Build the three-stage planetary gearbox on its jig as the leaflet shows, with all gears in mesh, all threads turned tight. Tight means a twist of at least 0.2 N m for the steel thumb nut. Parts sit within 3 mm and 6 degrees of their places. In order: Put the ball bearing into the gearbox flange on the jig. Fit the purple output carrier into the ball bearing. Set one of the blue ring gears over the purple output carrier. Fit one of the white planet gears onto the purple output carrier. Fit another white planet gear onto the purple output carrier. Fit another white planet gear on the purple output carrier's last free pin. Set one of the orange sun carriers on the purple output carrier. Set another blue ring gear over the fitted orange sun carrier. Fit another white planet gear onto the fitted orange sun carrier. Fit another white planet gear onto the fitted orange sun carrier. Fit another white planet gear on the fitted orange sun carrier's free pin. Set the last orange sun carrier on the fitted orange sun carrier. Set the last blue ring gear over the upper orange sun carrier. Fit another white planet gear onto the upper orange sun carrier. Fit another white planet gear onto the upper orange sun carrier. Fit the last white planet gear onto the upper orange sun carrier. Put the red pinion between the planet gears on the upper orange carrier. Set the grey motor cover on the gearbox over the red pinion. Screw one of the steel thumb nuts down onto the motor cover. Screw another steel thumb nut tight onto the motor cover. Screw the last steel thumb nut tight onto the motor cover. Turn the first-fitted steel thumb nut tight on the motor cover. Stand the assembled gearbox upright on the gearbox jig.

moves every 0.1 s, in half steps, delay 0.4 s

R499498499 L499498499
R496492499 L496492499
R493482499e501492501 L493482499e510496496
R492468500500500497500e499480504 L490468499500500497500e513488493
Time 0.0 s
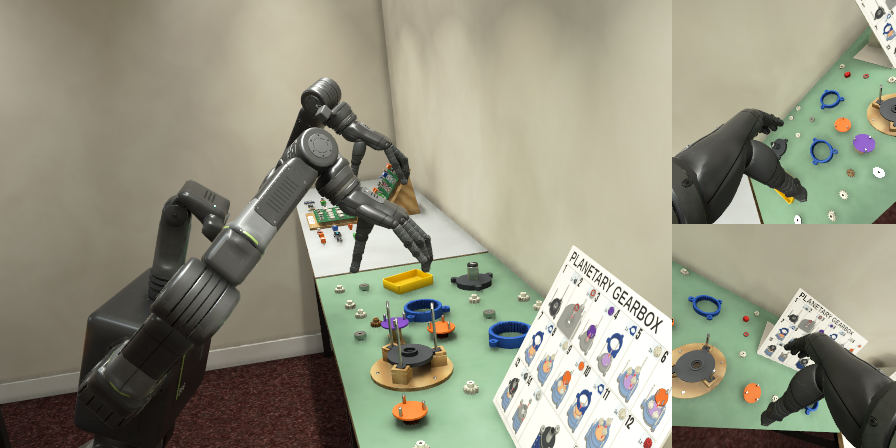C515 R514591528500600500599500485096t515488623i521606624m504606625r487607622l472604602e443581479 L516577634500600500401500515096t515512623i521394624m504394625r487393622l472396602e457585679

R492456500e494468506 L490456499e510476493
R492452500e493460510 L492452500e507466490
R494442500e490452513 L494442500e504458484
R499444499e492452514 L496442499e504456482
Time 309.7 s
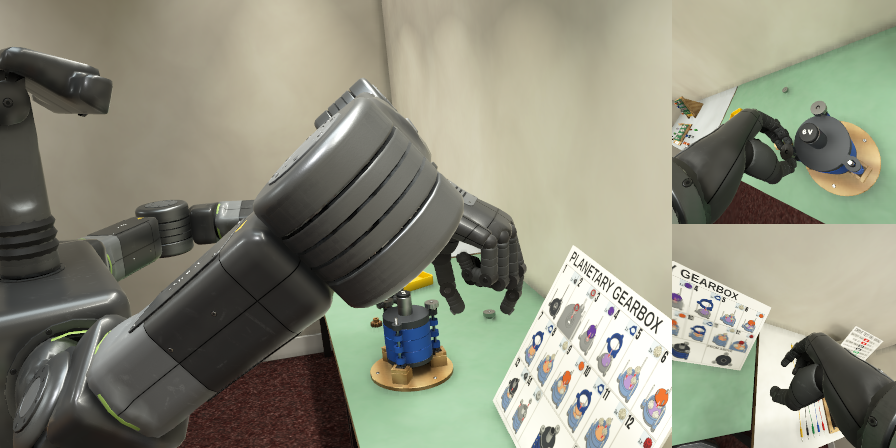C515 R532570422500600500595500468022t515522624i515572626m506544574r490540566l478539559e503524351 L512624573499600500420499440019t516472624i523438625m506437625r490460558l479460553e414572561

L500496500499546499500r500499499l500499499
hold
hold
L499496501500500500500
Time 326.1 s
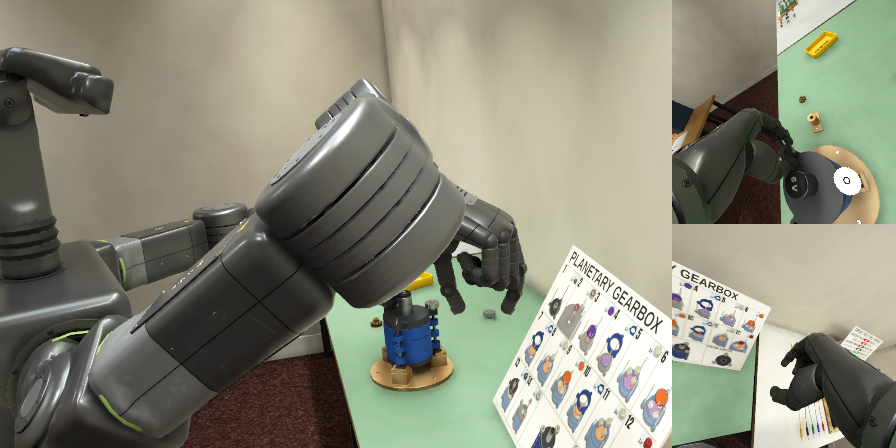C515 R533570422500600500595500468022t515522624i515572626m506544574r490540566l478539559e503524351 L513624574500600501538501407017t516471624i524439625m506438625r490457556l478458551e444574546

L499494499t501471488i497513495m500515493
Lt501468486i497515494m499516492
L499494499t501469487m499516492
L499494499499508499500
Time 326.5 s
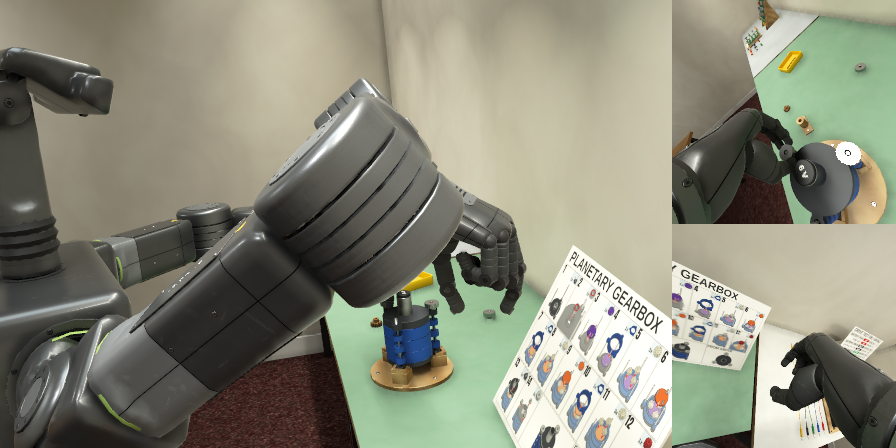C515 R532570422500600500595500468022t515522624i515572626m506544574r490540566l478539559e503524351 L512624574500600501508501400017t516471624i524439624m506438625r490457556l478458551e435574551

L499494499500520500500e483492509
L497496500500540500500
L497494500500560500500t500471489i498514495m500515493
L497494500500552500500
L499494499500528500500t500473489i498513495m500514493
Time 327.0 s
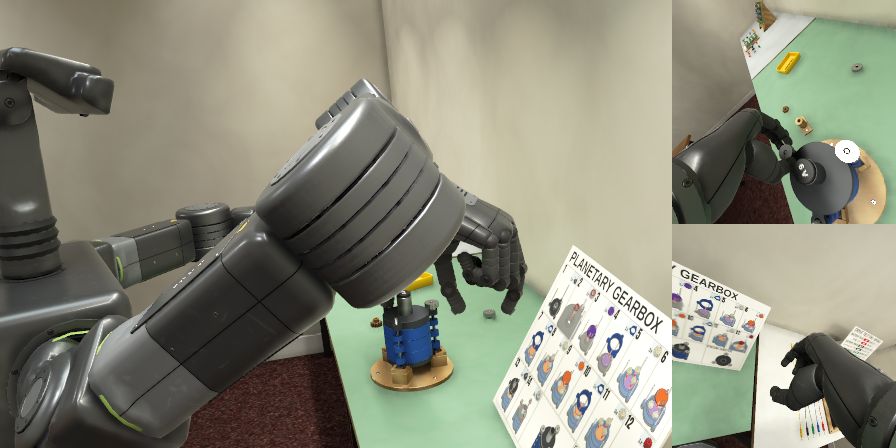C515 R533570422500600500595500468022t515522624i515572626m506544574r490540566l478539559e503524351 L513624574500600500505500400017t516470624i523439624m505438625r490457556l478458551e434574552

Lt500474490
L499494499t499475491i498511496m500513494
Lt499476491
L499494499501504499500
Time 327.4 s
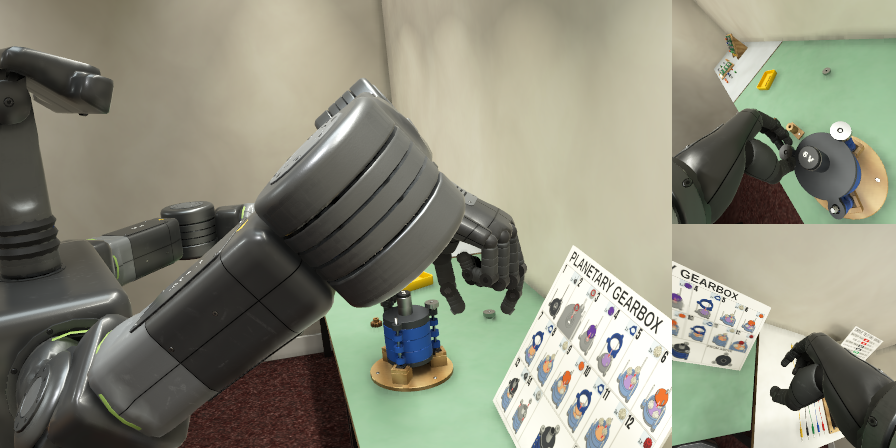C515 R532570422500600500595500468022t515522624i515572626m506544574r490540566l478539559e503524351 L513624574499600500473500404017t516470624i524439625m506438625r490457556l478458551e426573556

L497496497501516499500t499476491m499512494
L496496499500530500500
L497496500499548499500e461494515
L499494499499556499500t499475491i498512496m500514494
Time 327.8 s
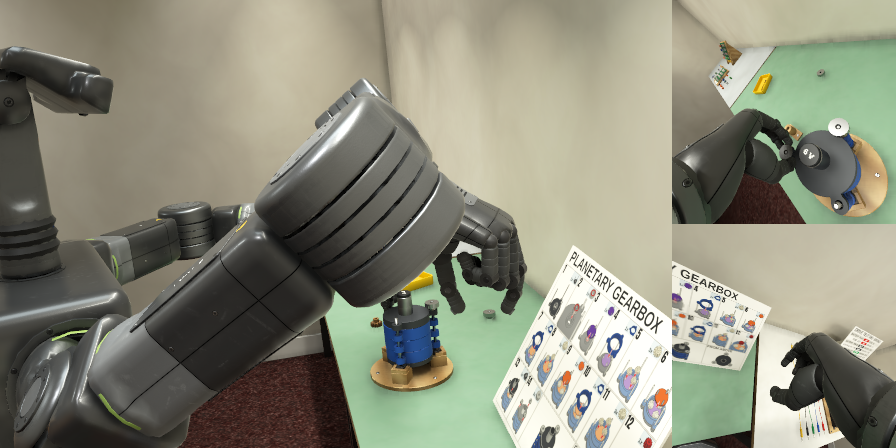C515 R533570422500600500595500468022t515522624i515572626m506544574r490540566l478539559e503524351 L513624574499600500470500405017t516471624i524439625m507438625r490457556l478458551e426574556

L499494499500540500500t499474490
L499494499
hold
hold
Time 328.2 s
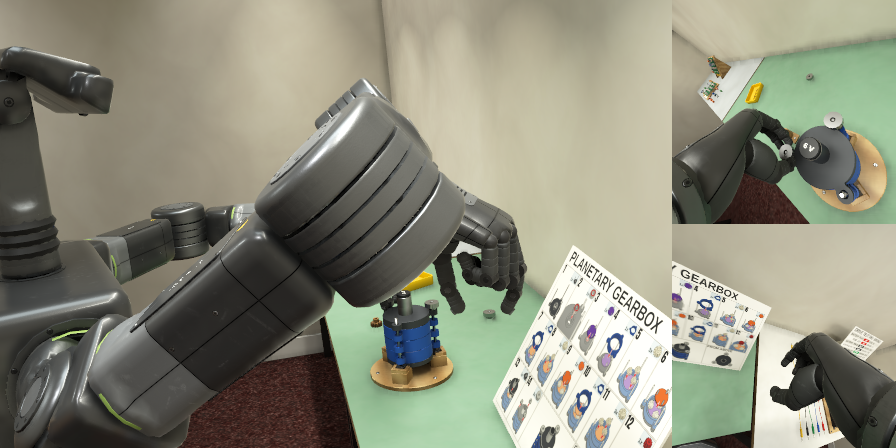C515 R533570422500600500595500468022t515522624i515572626m506544574r490540566l478539559e503524351 L513624574500600501457500410017t516471624i524439625m506438625r490457556l478458551e421573558

L499494499500504500500t499475491m499513494
L499494499500520500500
L499494499500534500500
L499494499500528500500t499476491i498510496
